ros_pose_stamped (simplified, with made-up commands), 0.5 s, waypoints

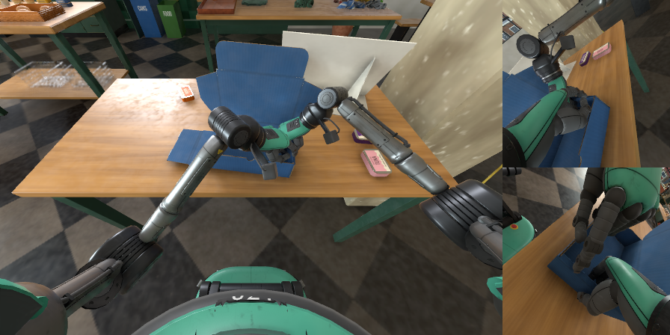R 520 -127 822, 8 -16 -98, 3 99 -16, 1, tips 17 33 123, 17 50 122, 6 46 63, -10 44 57, -22 42 51. L 440 -66 880, 13 -4 -99, -52 85 -10, 0, tips 33 -78 95, 29 -111 121, 5 -40 64, -10 -38 59, -22 -38 54. Base. Head 0 46. Camera 143 0 1263, 58 0 -81, 0 -100 0
right_pose: {position: {x: 0.5201, y: -0.1266, z: 0.8218}, orientation: {x: 0.013, y: 0.996, z: -0.081, w: 0.040}}
right_gripper: {position: 0.0005}
right_thumb: {thumb_x: 0.0171, thumb_y: 0.0326, thumb_z: 0.1226}
right_index: {index_x: 0.0173, index_y: 0.0501, index_z: 0.1216}
right_middle: {middle_x: 0.0063, middle_y: 0.0460, middle_z: 0.0629}
right_ring: {ring_x: -0.0103, ring_y: 0.0442, ring_z: 0.0571}
right_little: {little_x: -0.0220, little_y: 0.0416, little_z: 0.0507}
left_pose: {position: {x: 0.4396, y: -0.0661, z: 0.8803}, orientation: {x: -0.274, y: 0.959, z: -0.038, w: 0.057}}
left_gripper: {position: 0.0000}
left_thumb: {thumb_x: 0.0329, thumb_y: -0.0781, thumb_z: 0.0948}
left_index: {index_x: 0.0289, index_y: -0.1106, index_z: 0.1208}
left_middle: {middle_x: 0.0053, middle_y: -0.0405, middle_z: 0.0641}
left_ring: {ring_x: -0.0096, ring_y: -0.0376, ring_z: 0.0588}
left_little: {little_x: -0.0219, little_y: -0.0377, little_z: 0.0542}
base: {forward: 0.0000, left: 0.0000, turn_left: 0.000}
head: {pan: -0.001, tilt: 0.801}

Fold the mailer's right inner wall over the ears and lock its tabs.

right_pose: {position: {x: 0.5204, y: -0.1265, z: 0.8206}, orientation: {x: 0.014, y: 0.996, z: -0.079, w: 0.041}}
right_gripper: {position: 0.0000}
right_thumb: {thumb_x: 0.0224, thumb_y: 0.0725, thumb_z: 0.0987}
right_index: {index_x: 0.0215, index_y: 0.0315, index_z: 0.1116}
right_middle: {middle_x: 0.0063, middle_y: 0.0454, middle_z: 0.0624}
right_ring: {ring_x: -0.0103, ring_y: 0.0437, ring_z: 0.0562}
right_little: {little_x: -0.0215, little_y: 0.0425, little_z: 0.0511}
left_pose: {position: {x: 0.4392, y: -0.0653, z: 0.8680}, orientation: {x: -0.274, y: 0.959, z: -0.037, w: 0.056}}
left_thumb: {thumb_x: 0.0330, thumb_y: -0.0783, thumb_z: 0.0946}
left_index: {index_x: 0.0286, index_y: -0.1093, index_z: 0.1220}
left_middle: {middle_x: 0.0053, middle_y: -0.0400, middle_z: 0.0641}
left_ring: {ring_x: -0.0096, ring_y: -0.0377, ring_z: 0.0591}
left_little: {little_x: -0.0217, little_y: -0.0378, little_z: 0.0541}
base: {forward: 0.0000, left: 0.0001, turn_left: 0.000}
